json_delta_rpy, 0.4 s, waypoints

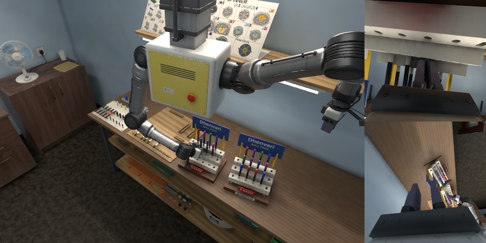R 130 -591 533, 0 0 -100, -94 33 0, 24. L 116 -26 131, 79 -22 -57, 26 96 0, 8. Base. Camera -807 -414 1171, 68 37 -63, 48 -88 -1

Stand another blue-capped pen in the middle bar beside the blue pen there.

{"right": {"position": {"x": -0.2, "y": 0.1, "z": 0.0}, "rotation": {"roll": 0.1, "pitch": 0.2, "yaw": 0.7}}, "left": {"position": {"x": 0.0, "y": 0.2, "z": -1.6}, "rotation": {"roll": 0.1, "pitch": 0.3, "yaw": -0.1}, "grip": 0.25}, "base": {"forward": -0.1, "left": 0.3, "turn_left": 0.0}}
